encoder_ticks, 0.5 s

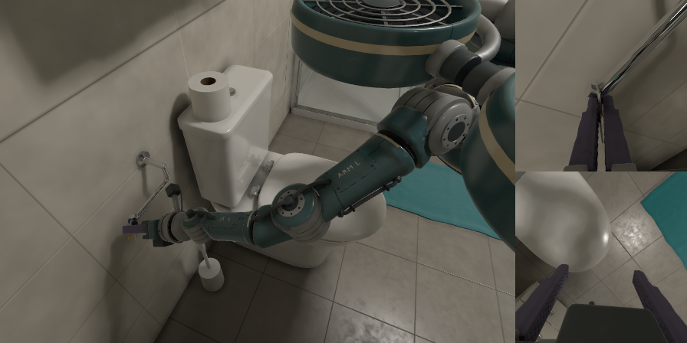R joints 88 21 -65 103 94 -115 82, 306 -67 886, 0 0 -100, 0 -100 0, 80. L joints -16 60 8 45 -19 -4 -132, 251 725 686, 55 70 -45, 33 -68 -66, 5. Torso joints 397. Camera -199 565 1277, 63 -25 -74, -38 -93 -1
3050,2282,1313,3215,3114,745,2985,80,1866,2726,2137,2564,1835,2000,549,5,397

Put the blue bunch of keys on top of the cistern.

3050,2282,1313,3214,3114,745,2985,80,1841,2727,2169,2588,1675,1961,451,0,397
